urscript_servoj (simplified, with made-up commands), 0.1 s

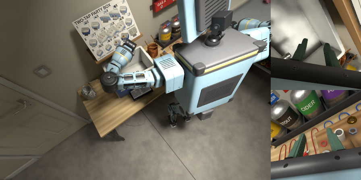R joints 61 79 -74 96 -91 2 9, 546 -456 161, 85 29 -44, 16 -94 -29, 51. L joints 3 103 13 132 76 -68 -74, 409 406 308, 49 10 -87, 73 -59 34, 41. Torso joints 496. Base. Camera -349 465 1079, 48 -1 -87, -31 -94 -16
right: servoj([1.0681, 1.3850, -1.2959, 1.6804, -1.5815, 0.0356, 0.1532])
right: rq_move(136)
left: servoj([0.0609, 1.8016, 0.2283, 2.2982, 1.3202, -1.1875, -1.2999])
left: rq_move(161)
set_torso([0.496])
set_base([0.000, 0.000, 0.0000])

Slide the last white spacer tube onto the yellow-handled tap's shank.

right: servoj([1.0070, 1.3932, -1.2057, 1.6854, -1.5568, 0.0159, 0.0954])
left: servoj([0.1865, 1.7777, 0.2009, 2.3149, 1.3500, -1.2382, -1.3200])
set_torso([0.485])
